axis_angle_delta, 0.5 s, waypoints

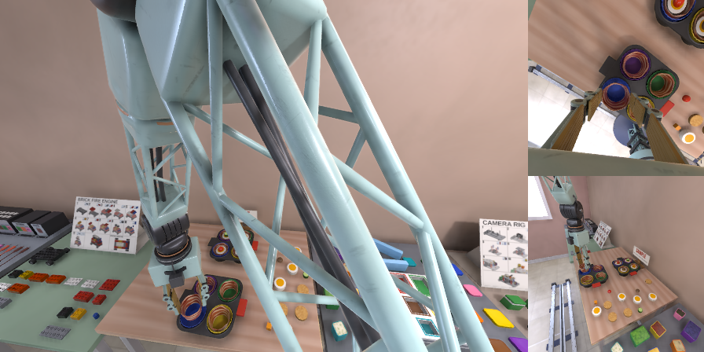R 389 507 960, 0 0 -100, 43 -90 0, 70. Base. Camera 71 221 1597, 89 11 -44, 12 -99 0

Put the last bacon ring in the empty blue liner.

position: 0.1 0.0 -2.1; rotation: -0.55 0.83 0.05 0.2; gripper: 6.9
